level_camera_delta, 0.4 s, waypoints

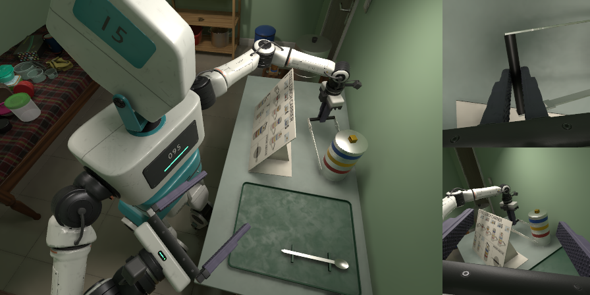R -11 458 206, 71 7 70, 64 35 -69, 128. L 448 791 771, 5 100 6, 10 5 -99, 16. Base. Camera 1732, -2 79 61, 100 3 0

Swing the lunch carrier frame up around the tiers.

R500500500 L504425455507501494497 B500500500
